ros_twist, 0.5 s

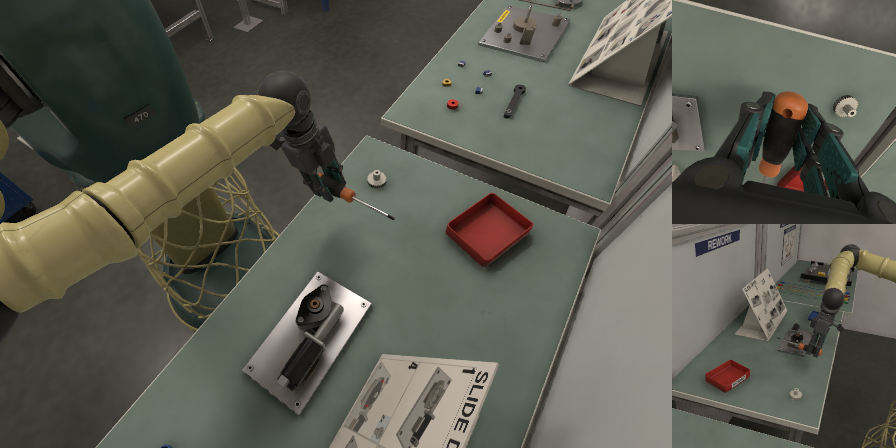R 550 192 134, 14 17 -98, -10 98 16, 32. Camera 960 -134 746, -44 36 -83, 71 70 -8

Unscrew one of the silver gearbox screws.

twist: {linear: {x: 0.041, y: -0.003, z: 0.050}, angular: {x: 0.67, y: 0.15, z: -1.52}}
gripper: {position: 0.000}
